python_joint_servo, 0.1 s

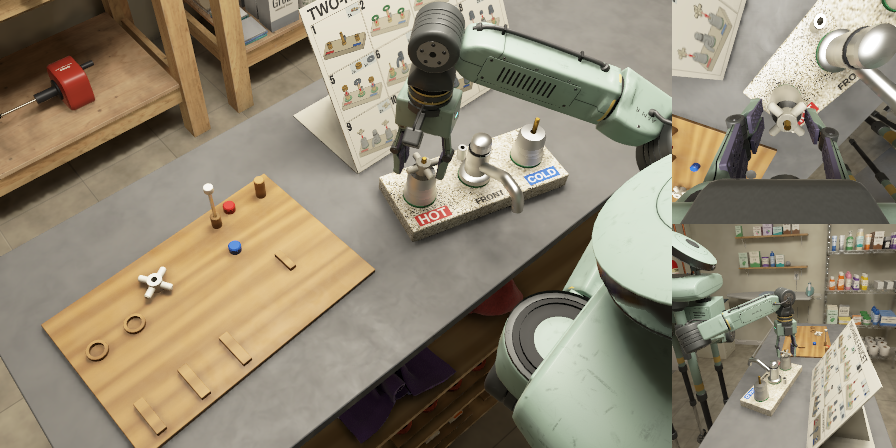R joints 91 108 -66 113 117 -104 100, 568 -203 112, 0 0 -100, -95 -32 0, 54. Torso joints 581. Base. Camera 172 435 943, 40 -44 -80, -75 -66 -1
arm.servo_j([1.597, 1.885, -1.145, 1.965, 2.035, -1.820, 1.740])
arm.gripper.move(0.054)
torso.move(0.581)
base.move(0.000, 0.000, 0.000)

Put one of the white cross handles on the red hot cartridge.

arm.servo_j([1.591, 1.901, -1.124, 1.939, 2.053, -1.842, 1.735])
